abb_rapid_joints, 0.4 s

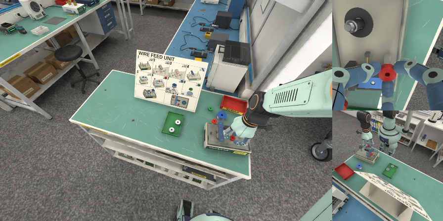R joints -2 15 123 0 34 -160, 380 17 944, 0 1 -100, -95 31 0, 22, tips 0 -19 146, 16 9 147, -16 9 147. Torso joints 284. Base. Camera 41 232 1525, 55 18 -82, 31 -95 0
MoveAbsJ [-2.2,15.4,123.5,0.1,33.9,-160.0], vmax, fine, tool0;
g_MoveTo 21.9;
Set_thumb [0.0,-19.2,146.3];
Set_index [16.4,9.1,146.9];
Set_middle [-16.3,9.5,146.5];
Set_torso [284.4];
Set_base [0.0,0.0,0.0];

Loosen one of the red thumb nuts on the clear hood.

MoveAbsJ [-2.3,14.9,123.6,-0.1,33.9,-107.5], vmax, fine, tool0;
g_MoveTo 31.2;
Set_thumb [0.0,-23.8,146.3];
Set_index [20.4,11.4,146.8];
Set_middle [-20.3,11.7,146.3];
